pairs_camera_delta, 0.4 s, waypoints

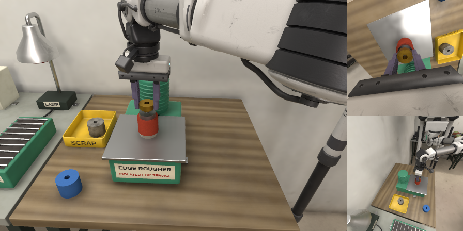R -67 -29 565, -2 84 55, -99 -7 8, 36. Base. Camera 480, 2 -83 -55

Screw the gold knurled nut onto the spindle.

position x=+0 y=+3 z=+2 rotation rx=-0.3 ry=+14.3 rz=+9.9 grip=-36 | base forward=+0 left=+0 turn_left=+0.0
